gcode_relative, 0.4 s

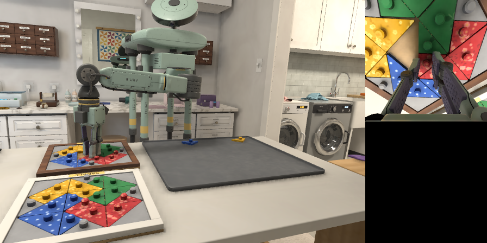R 560 -487 35, 0 0 -100, 75 66 0, 23. Base. Camera 1373 -589 293, -86 47 -19, 47 88 4

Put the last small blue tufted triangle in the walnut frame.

G91 G1 X0.0 Y0.0 Z6.9 A0.0 B0.0 C0.0 S25.7
